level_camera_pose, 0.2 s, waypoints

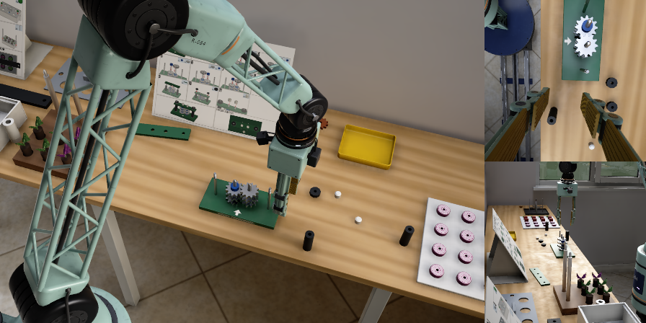R 122 1111 800, -2 100 1, 41 0 91, 63. Base. Camera 1265, 1 77 64, 100 -1 0
R530778450498600501541500591063 B500500500

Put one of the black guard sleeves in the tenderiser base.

R539784443500600500536500593063
